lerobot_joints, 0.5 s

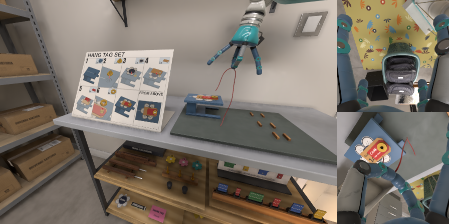R joints 68 87 -54 92 103 -88 -115, 476 -448 1020, 11 13 -98, -74 67 0, 0, tips 0 -4 111, 86 0 116, 0 5 111, -87 0 116. L joints 79 73 -35 122 -63 115 -16, 334 280 1122, 0 0 -100, 0 -100 0, 126, tips 0 73 123, 73 0 123, 0 -73 123, -73 0 123. Torso joints 411. Base. Head -25 23. Camera 161 -39 1043, 83 -39 -39, -42 -91 0
{"right_j1.pos": 67.8, "right_j2.pos": 86.7, "right_j3.pos": -53.8, "right_j4.pos": 92.3, "right_j5.pos": 102.8, "right_j6.pos": -88.2, "right_j7.pos": -114.6, "right_grip.pos": 0, "right_thumb_x.pos": 0.0, "right_thumb_y.pos": -4.5, "right_thumb_z.pos": 111.3, "right_index_x.pos": 85.9, "right_index_y.pos": 0.0, "right_index_z.pos": 116.3, "right_middle_x.pos": 0.0, "right_middle_y.pos": 5.0, "right_middle_z.pos": 111.4, "right_ring_x.pos": -86.8, "right_ring_y.pos": 0.0, "right_ring_z.pos": 115.8, "left_j1.pos": 79.4, "left_j2.pos": 73.2, "left_j3.pos": -34.7, "left_j4.pos": 121.9, "left_j5.pos": -63.0, "left_j6.pos": 114.8, "left_j7.pos": -15.7, "left_grip.pos": 100, "left_thumb_x.pos": 0.0, "left_thumb_y.pos": 72.7, "left_thumb_z.pos": 123.1, "left_index_x.pos": 72.7, "left_index_y.pos": 0.0, "left_index_z.pos": 123.1, "left_middle_x.pos": 0.0, "left_middle_y.pos": -72.8, "left_middle_z.pos": 123.1, "left_ring_x.pos": -72.7, "left_ring_y.pos": 0.0, "left_ring_z.pos": 123.1, "t1.pos": 410.7, "forward.pos": 0.0, "left.pos": 0.0, "turn_left.pos": 0.0, "pan.pos": -25.1, "tilt.pos": 23.0}

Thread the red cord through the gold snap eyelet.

{"right_j1.pos": 68.0, "right_j2.pos": 86.4, "right_j3.pos": -53.8, "right_j4.pos": 92.4, "right_j5.pos": 102.6, "right_j6.pos": -88.4, "right_j7.pos": -114.3, "right_grip.pos": 0, "right_thumb_x.pos": 0.0, "right_thumb_y.pos": -1.9, "right_thumb_z.pos": 109.3, "right_index_x.pos": 85.6, "right_index_y.pos": 0.0, "right_index_z.pos": 116.0, "right_middle_x.pos": 0.0, "right_middle_y.pos": 1.6, "right_middle_z.pos": 109.2, "right_ring_x.pos": -87.3, "right_ring_y.pos": 0.0, "right_ring_z.pos": 115.4, "left_j1.pos": 79.4, "left_j2.pos": 73.2, "left_j3.pos": -34.7, "left_j4.pos": 121.9, "left_j5.pos": -63.0, "left_j6.pos": 114.8, "left_j7.pos": -15.7, "left_grip.pos": 100, "left_thumb_x.pos": 0.0, "left_thumb_y.pos": 72.7, "left_thumb_z.pos": 123.1, "left_index_x.pos": 72.8, "left_index_y.pos": 0.0, "left_index_z.pos": 123.1, "left_middle_x.pos": 0.0, "left_middle_y.pos": -72.8, "left_middle_z.pos": 123.1, "left_ring_x.pos": -72.8, "left_ring_y.pos": 0.0, "left_ring_z.pos": 123.1, "t1.pos": 410.7, "forward.pos": 0.2, "left.pos": 0.0, "turn_left.pos": 0.0, "pan.pos": -25.1, "tilt.pos": 23.0}
